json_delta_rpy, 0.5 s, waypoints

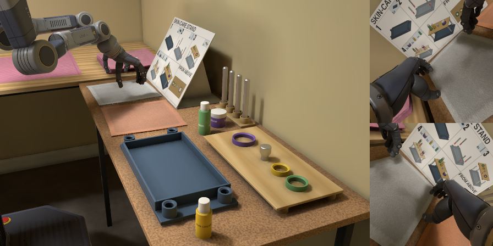R 482 44 71, 2 0 -100, 97 24 2, 61, tips 15 9 124, 21 84 125, 4 86 125, -12 86 122, -28 89 109. L 475 238 71, 2 0 -100, -98 17 -2, 61, tips 15 -9 124, 21 -84 125, 4 -86 125, -12 -86 122, -28 -89 109. Base. Camera 166 -1312 521, 34 85 -41, 93 -37 -1

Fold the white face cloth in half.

{"right": {"position": {"x": 0.0, "y": 0.0, "z": -30.0}, "rotation": {"roll": 0.5, "pitch": 0.4, "yaw": -0.2}, "grip": 0.53, "thumb": {"thumb_x": 0.0, "thumb_y": 7.0, "thumb_z": 0.1}, "index": {"index_x": 0.0, "index_y": -5.5, "index_z": -0.4}, "middle": {"middle_x": 0.0, "middle_y": -4.3, "middle_z": 0.0}, "ring": {"ring_x": 0.0, "ring_y": -5.5, "ring_z": 0.0}, "little": {"little_x": 0.2, "little_y": -5.1, "little_z": 0.2}}, "left": {"position": {"x": 0.0, "y": 0.0, "z": -30.0}, "rotation": {"roll": 0.0, "pitch": -0.1, "yaw": -0.5}, "grip": 0.53, "thumb": {"thumb_x": 0.0, "thumb_y": -7.0, "thumb_z": 0.1}, "index": {"index_x": 0.0, "index_y": 4.8, "index_z": 0.0}, "middle": {"middle_x": 0.0, "middle_y": 4.3, "middle_z": 0.0}, "ring": {"ring_x": 0.0, "ring_y": 5.8, "ring_z": 0.0}, "little": {"little_x": 0.2, "little_y": 5.1, "little_z": 0.2}}, "base": {"forward": -0.1, "left": 0.0, "turn_left": 0.0}}
